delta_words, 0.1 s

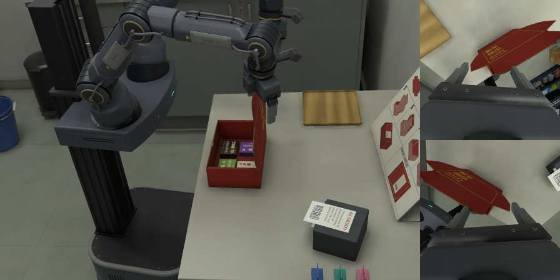R 53 775 1132, -4 97 25, 39 24 -89, 98. L 89 775 1346, -12 97 -22, -65 -24 -72, 98. Base. Camera 1885, -6 61 79, 99 10 0

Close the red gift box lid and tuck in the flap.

R left 22 down 11 away 3 tipaway 0 L left 21 down 11 away 4 tipaway 0 close 1 B500500500
